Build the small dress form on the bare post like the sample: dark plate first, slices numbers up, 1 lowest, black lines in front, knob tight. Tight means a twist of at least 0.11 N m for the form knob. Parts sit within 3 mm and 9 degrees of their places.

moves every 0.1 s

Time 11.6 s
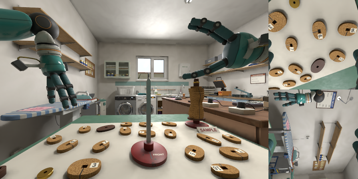C500 R541469319403489522508401488126t500425646i512574647m488574647e617432249 L436508332510598515416500554126t500575645i512426647m488426647e381476273 E499500

R505505505500504500500e502502499
Re501500499
hold
hold
hold
R500500500500501500500
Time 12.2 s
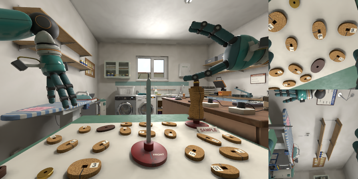C500 R542471321404489525508401488126t500425646i512574647m488574647e617433248 L436508332510598515416500554126t500575645i512426647m488426647e381476273 E499500

R501499502501502500500
R502497505502503499500
R503495508502505499500
R505494511503507498500
R507492514504509497500
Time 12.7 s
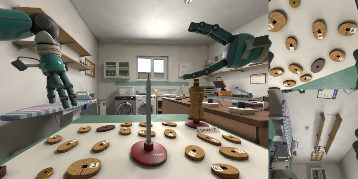C500 R544469324406490532505401484126t500425646i512574647m488574647e619433246 L436508332510598515416500554126t500575645i512426647m488426647e381476273 E499500

R509490516504511497500
R511489517504513497500
R514487519504515497500
R516487520503516497500
R517487519502516496500
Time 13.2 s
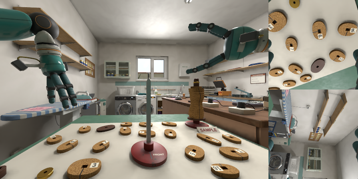C500 R551462335416492554494403477126t500425646i512574647m488574647e623434240 L436508332510598515416500554126t500575645i512426647m488426647e381476273 E499500

R518488518502516496500
R518490516500516496500
R517492514498515495500e512511487
R515495511496514495500e512514489
R513500508494512495500e512516491
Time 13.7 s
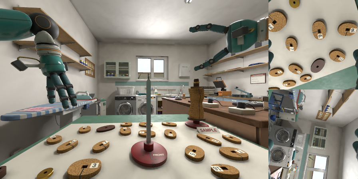C500 R562458344437501578478404484126t500425646i512574647m488574647e629439233 L436508332510598515416500554126t500575645i512426647m488426647e381476272 E499500

R510506504493510493500e511518494
R508514501492508489500e510519496
R505525497490505485500e508519500
R505534494489502481500e506518502
R504540491489498478500e506518505
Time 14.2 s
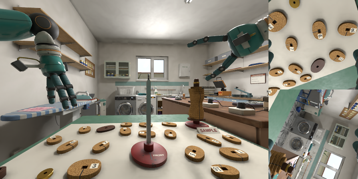C500 R566471343449530581452412503126t500425646i512574647m488574647e634449231 L436508332510598515416500554126t500575645i512426647m488426647e381476272 E499500

R502543487488495476500e505518507
R500542482488492475500e503517510
R498539478488489475500e503516511
R498539475488486476500e502516512
R497535473488484477500e500516515
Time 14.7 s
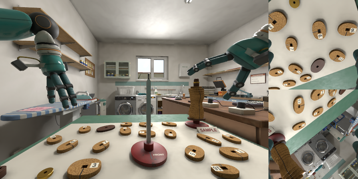C500 R566492333457564564420440507126t500425646i512574647m488574647e636458236 L436508332510598515416500554126t500575645i512426647m488426647e381476272 E499500

R497531472488482478500e499514516
R498525471488481479500e499511515
R500522471489480480500e497509516
R501518472489480481500e496508517
R502514473490481482500
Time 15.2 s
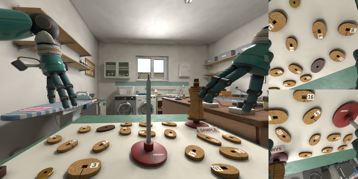C500 R566506316471589534405475484126t500425646i512574647m488574647e635463244 L436508332510598515416500554126t500575645i512426647m488426647e381476273 E499500

R504510475491482484500
R505506478491482486500
R505505481492484488500e495502513
R505504484493486489500e496501511
R504502487494488491500e496501510
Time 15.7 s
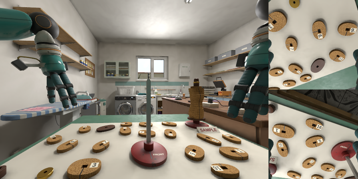C500 R569510303489599511411496454126t500425646i512574647m488574647e633465251 L436508332510598515416500554126t500575645i512426647m488426647e381475273 E499500

R504501489495490493500
R504499492497493494500
R502500495497495496500
R501500497498497498500
hold
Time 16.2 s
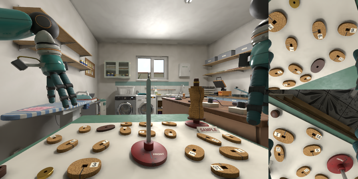C500 R570510300496600505417500445126t500425646i512574647m488574647e632465254 L436508332510598515416500554126t500575645i512426647m488426647e381476273 E499500

hold
hold
B504497500
B515490502
B527482503
B537475504
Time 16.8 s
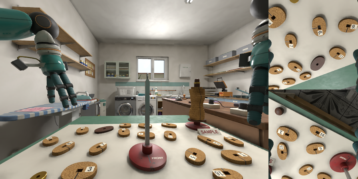C500 R570510300496600506416500445126t500425646i512574647m488574647e632465255 L436507332510598516416500554126t500575645i512426647m488426647e382476274 E499500

B542472504
B542472504
B536476504
B527482503
B515490502
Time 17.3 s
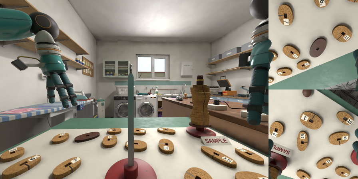C500 R570510300496600505417499445126t500425646i512574647m488574647e632465255 L436508332510598515416500554126t500575645i512426647m488426647e381475273 E499500

hold
hold
hold
hold
hold
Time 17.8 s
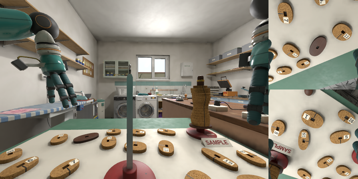C500 R570510300496600505417500445126t500425646i512574647m488574647e632465254 L436507332510598515416500554126t500575645i512426647m488426647e381476273 E499500

hold
hold
R502510499503493503500t500504500i500496500m500496500 L501511507502503498500t500496500i500504500m500504500
R506523499506485507500t500512500i500488500m500488500 L502525516505505495500t500488500i500512500m500512500
R509533498508478511500t500512500i500489500m500489500 L503536522506507493500t500488500i500512500m500512500
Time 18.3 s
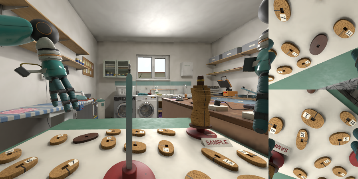C500 R571513300493599508421499439126t500428646i512571647m488571647e634464248 L436511334512598517417501556126t500572646i512429647m488429647e381479272 E499500

R509538497508474514500t500510499i500489499m500489499 L503542527507509491500t500490500i500511500m500511500
R510540497507472516500t500507500i500489500m500489500 L503546529507510490500t500493500i500511500m500511500
R511539499506473516500t500505500i500489500m500489500 L503545529507510489500t500495500i500511500m500511500
R510533501504477514500t500505500i500488500m500488500 L503537525506509491500t500495500i500511500m500511500
R507526501502482511500t500506500i500489500m500489500 L502528518504506493500t500494500i500510500m500510500
